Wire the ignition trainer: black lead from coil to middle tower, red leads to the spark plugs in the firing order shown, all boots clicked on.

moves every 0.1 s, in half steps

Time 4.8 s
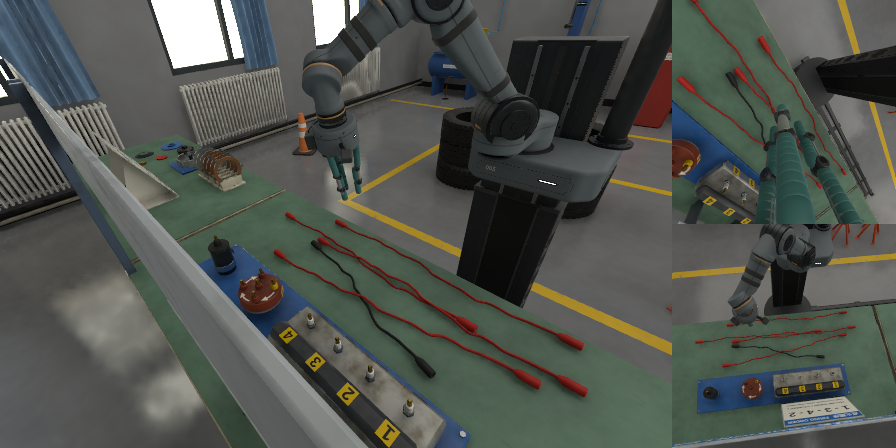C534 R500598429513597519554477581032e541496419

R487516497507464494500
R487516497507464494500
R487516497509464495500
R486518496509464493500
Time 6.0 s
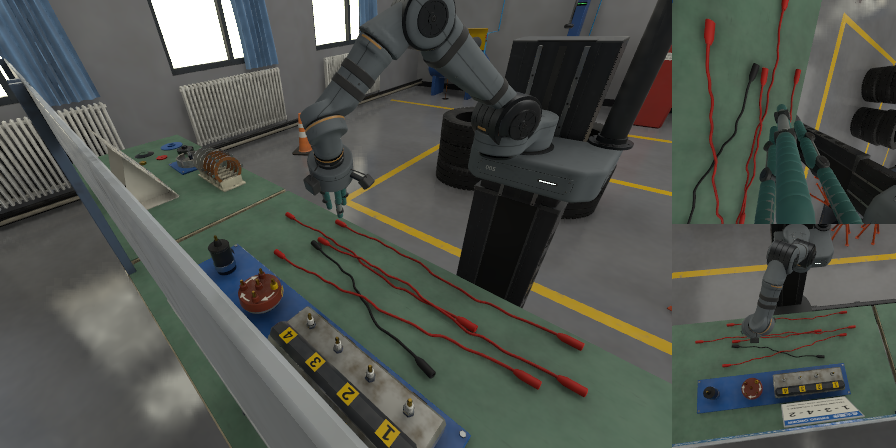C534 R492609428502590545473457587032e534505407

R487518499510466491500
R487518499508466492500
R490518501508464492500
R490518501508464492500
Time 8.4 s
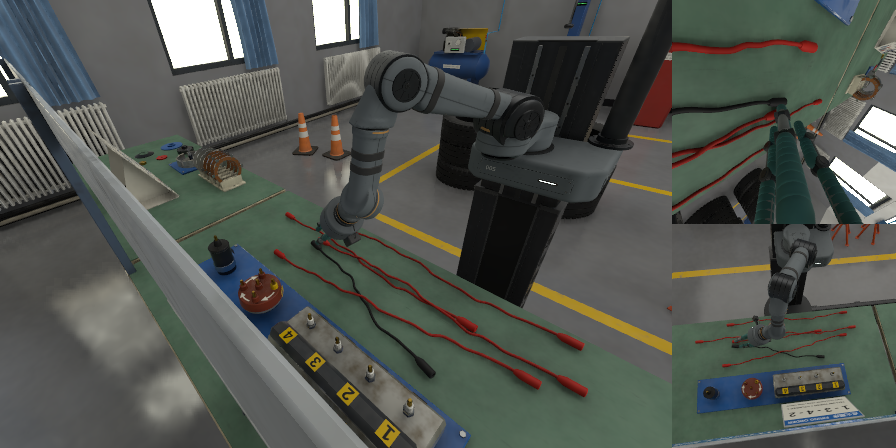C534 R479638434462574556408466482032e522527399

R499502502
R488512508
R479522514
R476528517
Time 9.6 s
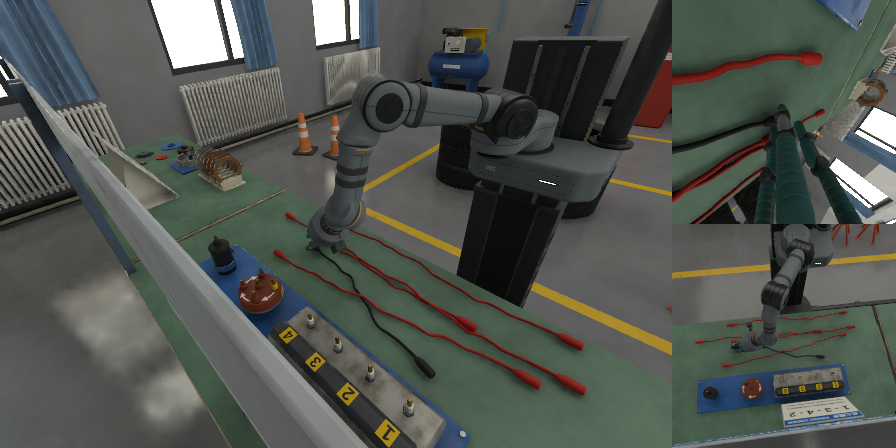C534 R470646438463574557407467482032e517537403

R499514498
R500512500
R500506500
hold
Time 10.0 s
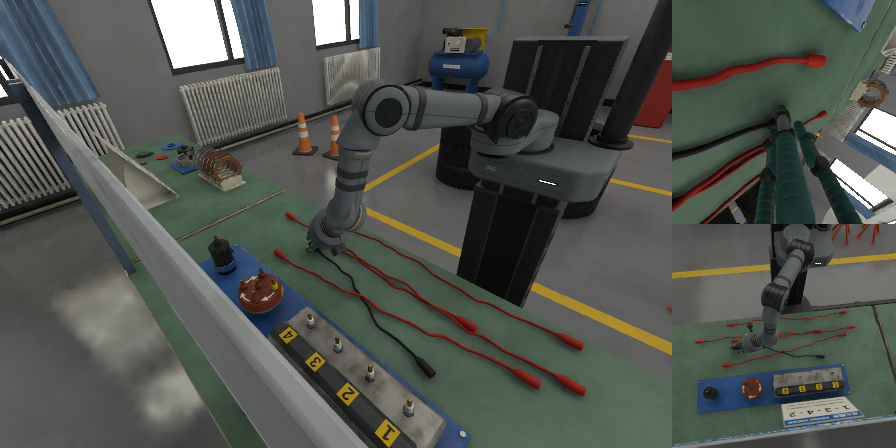C534 R470648438462573556408466482031e516539403

hold
hold
R501502502500500500468
hold
hold
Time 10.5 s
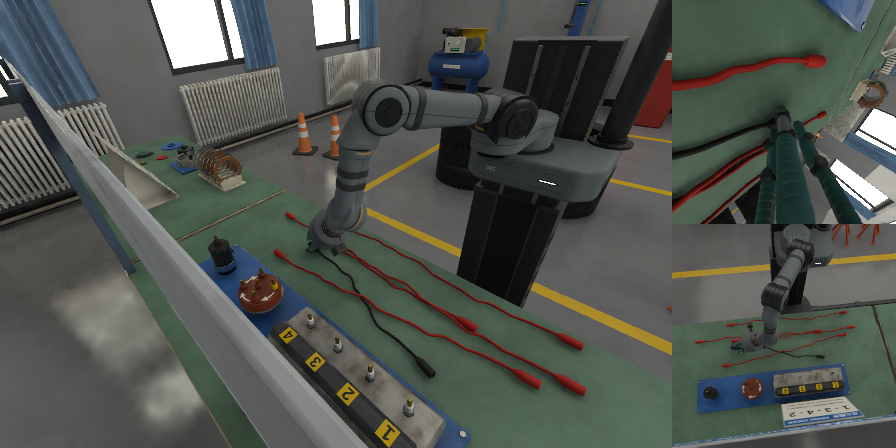C534 R470648438462573556408466482027e516539403

hold
hold
hold
hold
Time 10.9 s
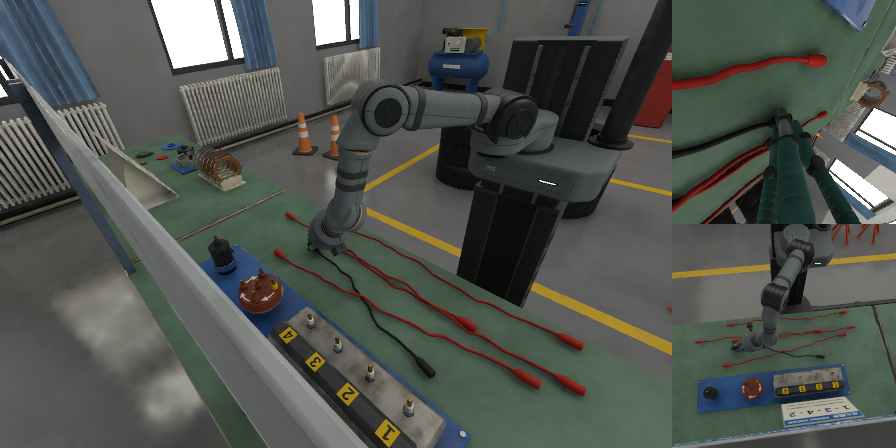C534 R470648438462574556408466482020e516539403

hold
hold
R500492500
R500484500
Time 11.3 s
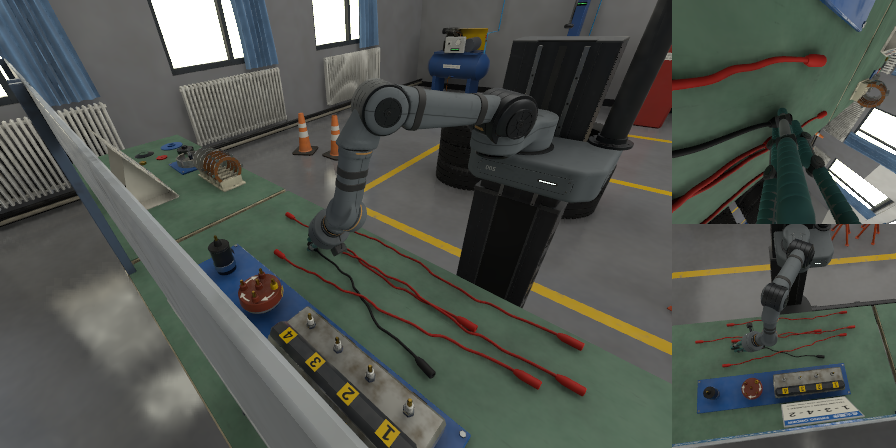C534 R470648438462573556408466482019e516538403

R500472500
R500466500
R500478500
hold
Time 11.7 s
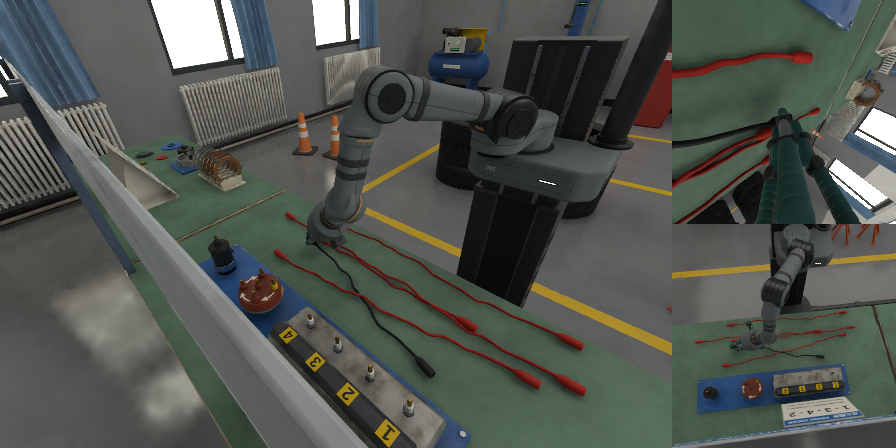C534 R470642438462574556408466482019e518533403

R500500500
hold
hold
hold
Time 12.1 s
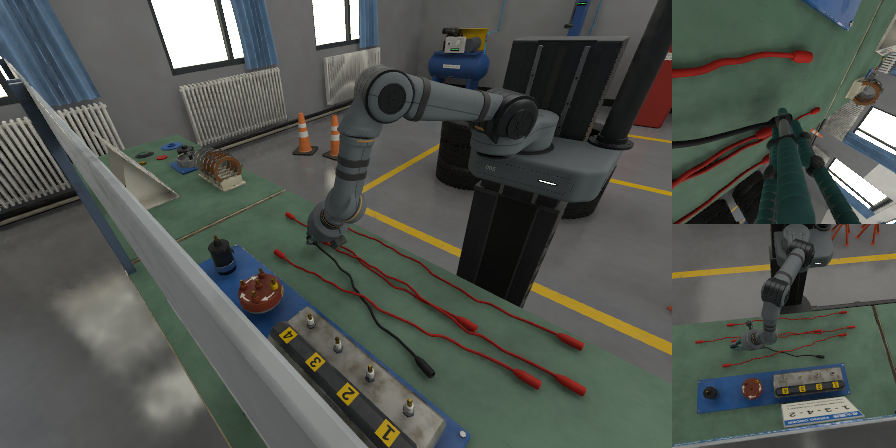C534 R470642438462573556408466482019e518533403

R486498525
R473498551500498500500
R465498570
R461496575500498500500
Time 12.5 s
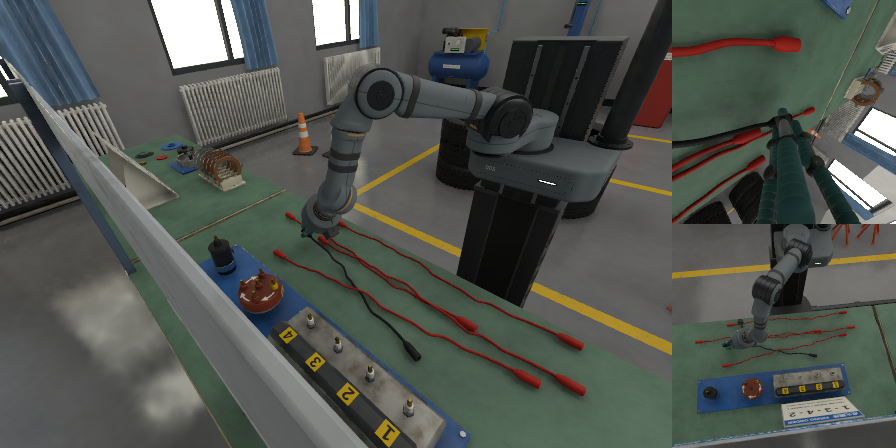C534 R464641449462574556408466482019e515533411

R459496578
R459496578500496500500
R459496578
R459496578
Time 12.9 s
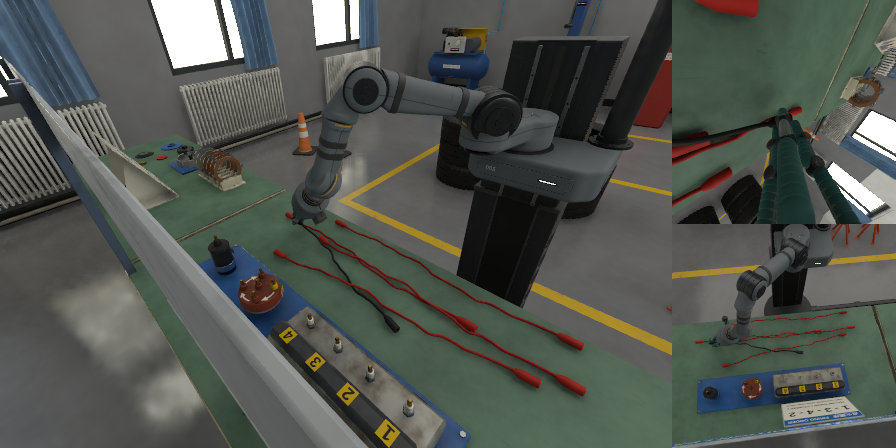C534 R455641467461574555408467480019e511534426

R459496578501498502500
R459496578501496502500
R459496578
R459496578
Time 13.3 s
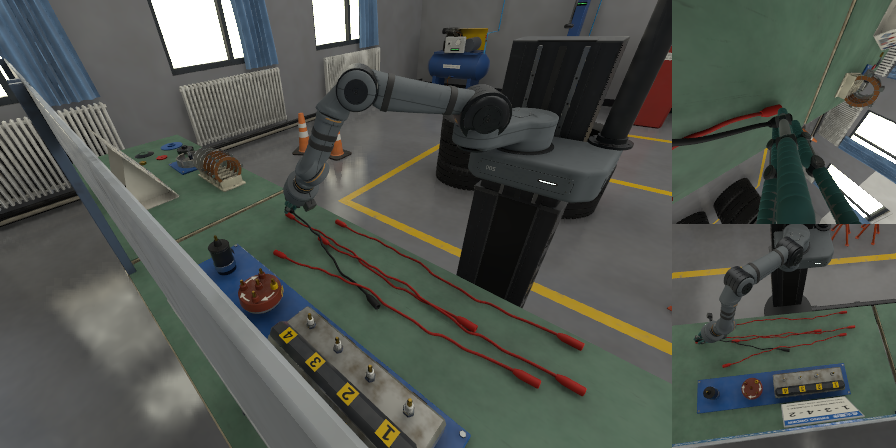C534 R446640484460573555408466478019e508536440

R457494576500496500500
R457492576
R461484575
R464474570499496502500
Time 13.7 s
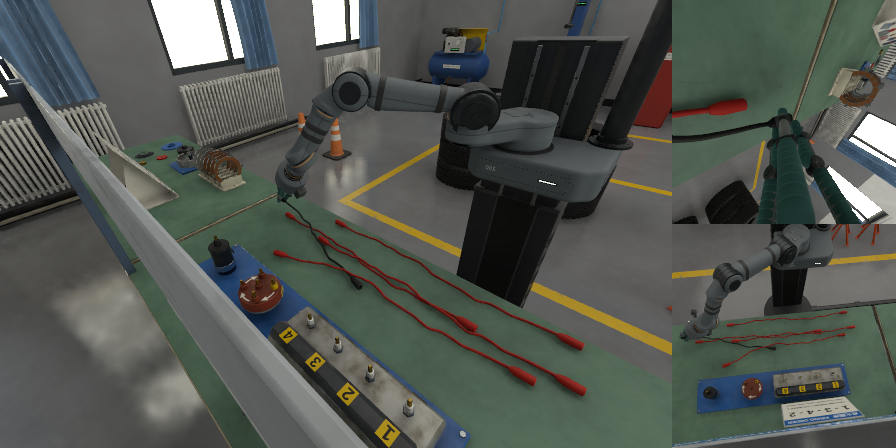C534 R437637501459574554409466477019e506540453

R470468556
R478468539
R487480520
R495492505
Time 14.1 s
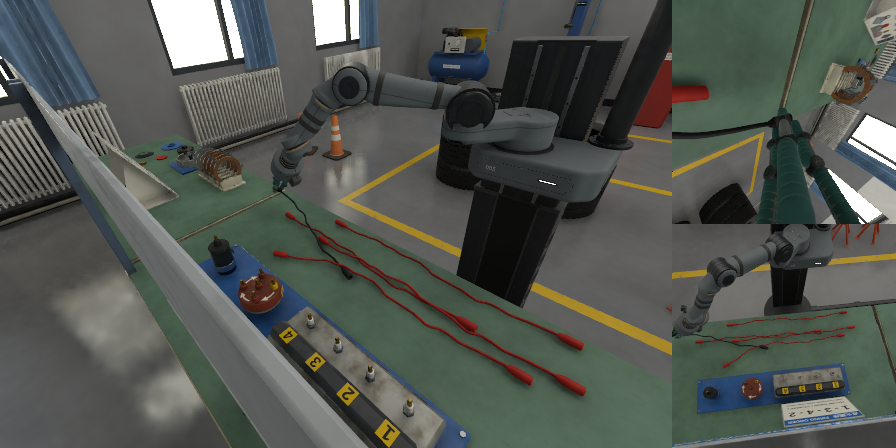C534 R433632508458574553409466476019e506538461

hold
hold
hold
R509484489
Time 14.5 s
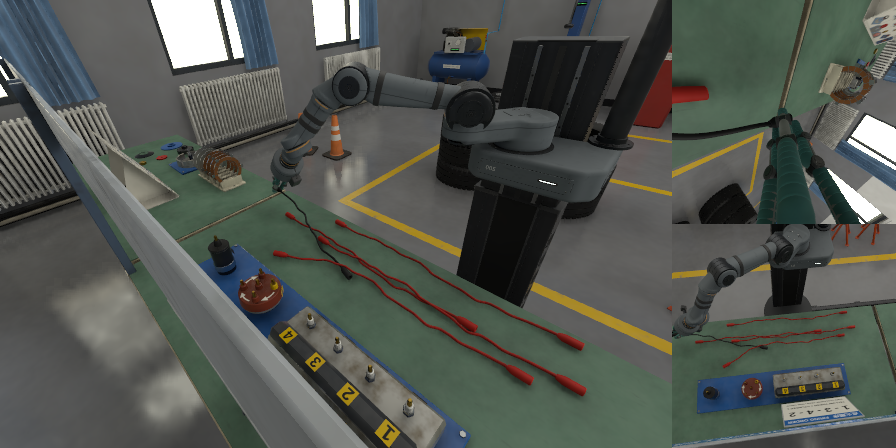C534 R433632508458573553409466476019e506538460

R520464474
R529446461
R533438455
R539432452
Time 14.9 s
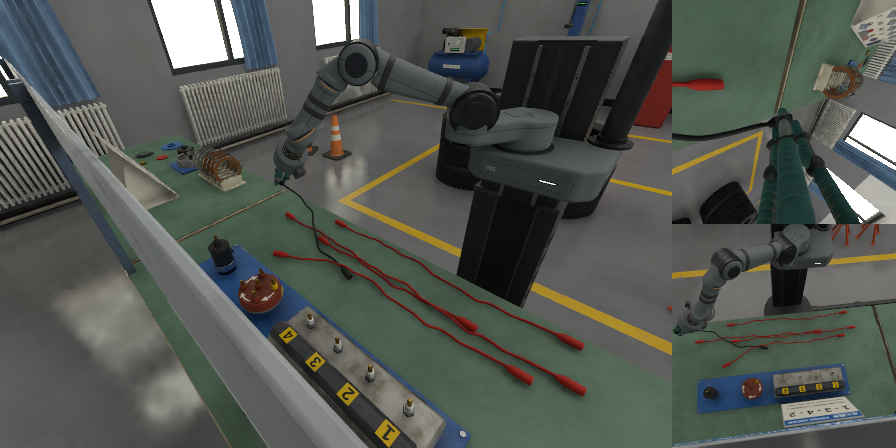C534 R439619499457573553410465475019e511526454

R542430449
R541426447
R541426447
R541426447
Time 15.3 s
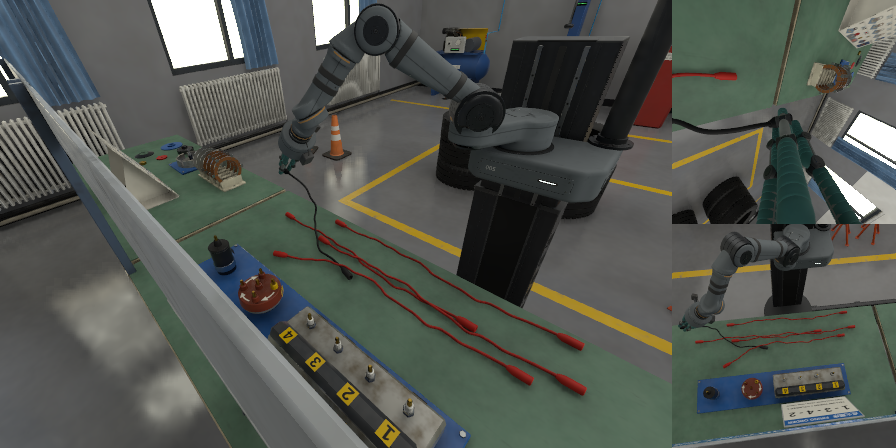C534 R448603488457573553410465475019e520509445

R541426447
R541426445
R541426445
R541426447
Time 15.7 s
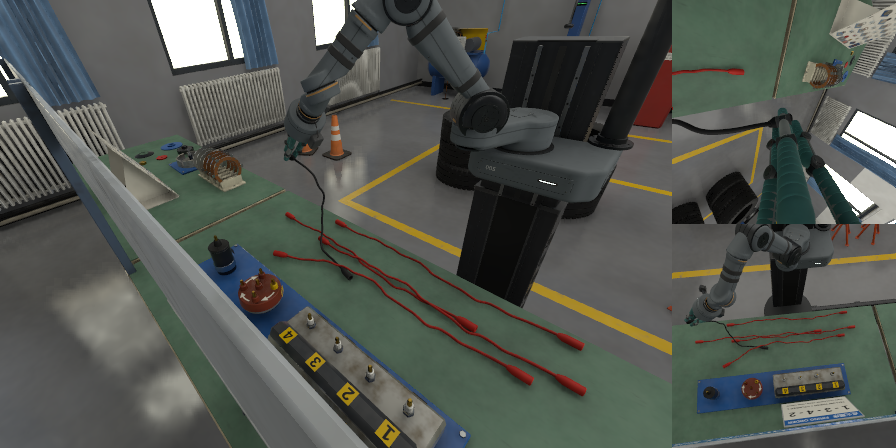C534 R457586476457573553410465475019e532497437

R541426447
R541426447
R541426445
R541428445
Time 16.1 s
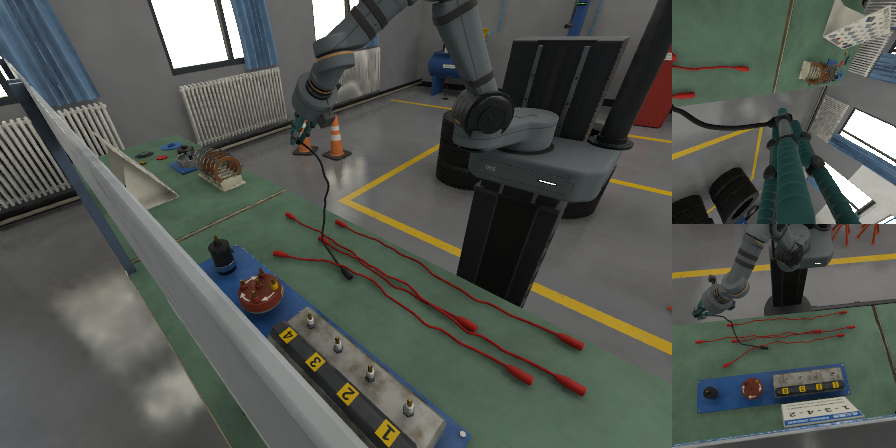C534 R465572466457573553410465475019e547488430

R539426446
R539424446
R541426445
R539428446
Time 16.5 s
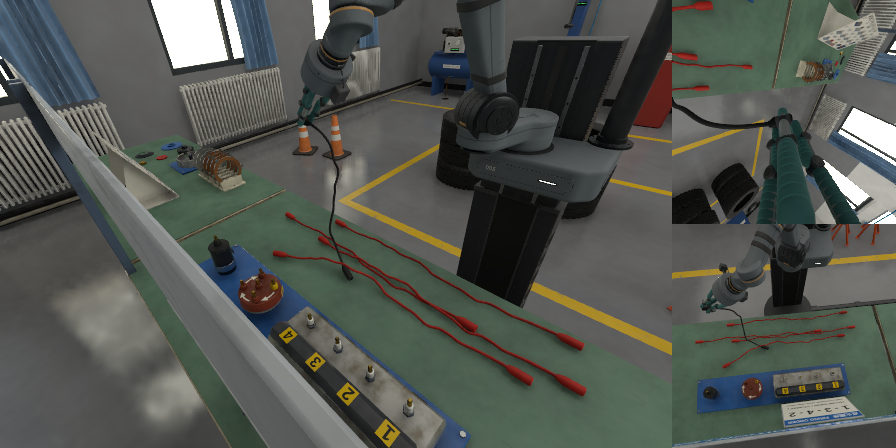C534 R475553452457573553410465475019e560483425

R537430446
R533438454
R529448461
R521460471
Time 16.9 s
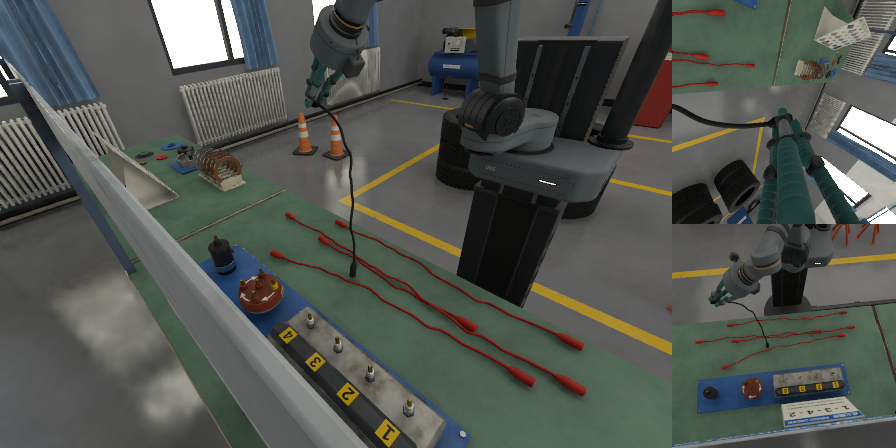C534 R482540443457573553410465475019e569482422

R514470477
R507486488
hold
hold
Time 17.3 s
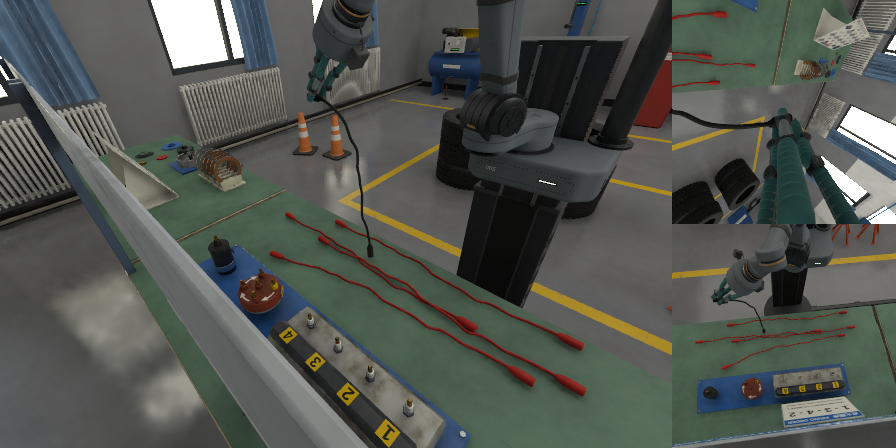C534 R484538441458573553409466475019e570482421

hold
hold
hold
hold
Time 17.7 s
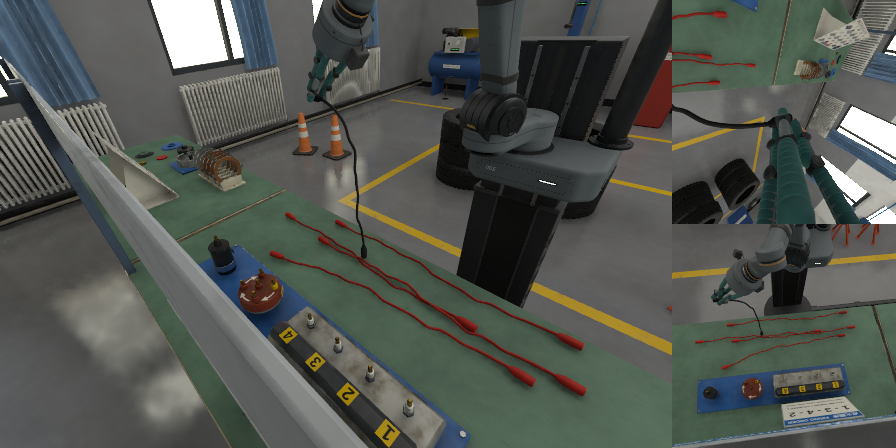C534 R484538441458573553409466475019e570482421

hold
hold
hold
hold
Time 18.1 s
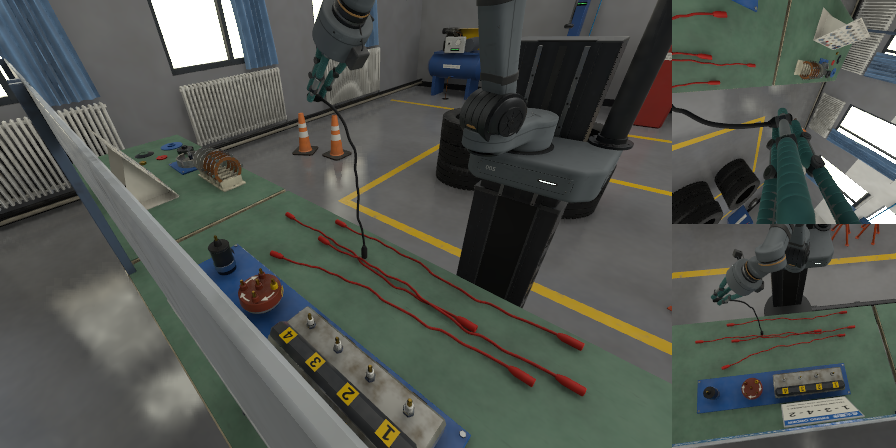C534 R484538441458573553409466475019e570482421

hold
hold
hold
R494496487
